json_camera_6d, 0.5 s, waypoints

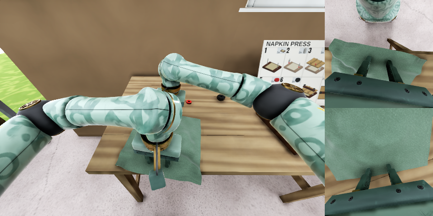R 31 30 484, 0 75 66, -98 -13 15, 44. L -13 163 332, -1 75 66, -98 -13 14, 45. Base. Head -3 41. Camera 358, 0 -75 -66
{"right": {"position": [0.031, 0.030, 0.484], "rotation": [-0.199, 0.646, -0.737, -0.980, -0.129, 0.151], "gripper": 0.044}, "left": {"position": [-0.013, 0.163, 0.332], "rotation": [-0.189, 0.649, -0.737, -0.982, -0.129, 0.138], "gripper": 0.045}, "base": [0.000, 0.000, 0.000], "head": [-0.050, 0.721]}

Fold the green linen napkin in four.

{"right": {"position": [0.031, 0.032, 0.486], "rotation": [-0.199, 0.646, -0.737, -0.980, -0.131, 0.150], "gripper": 0.044}, "left": {"position": [-0.013, 0.165, 0.333], "rotation": [-0.189, 0.649, -0.737, -0.982, -0.129, 0.138], "gripper": 0.045}, "base": [0.000, 0.000, 0.000], "head": [-0.050, 0.721]}
